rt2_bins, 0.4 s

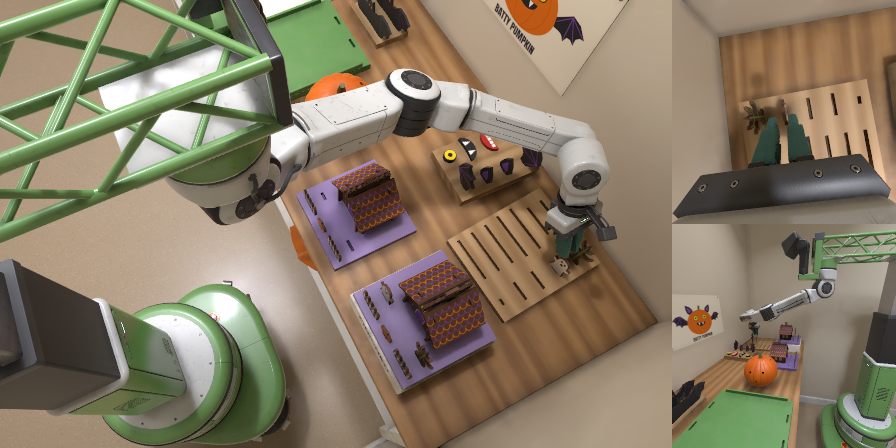R 906 -245 112, 3 -42 -91, -100 -7 0, 15. Base. Camera 331 -333 1076, 16 33 -93, 90 -43 0

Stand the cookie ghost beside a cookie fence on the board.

0 129 115 102 128 128 128 225 128 128 128
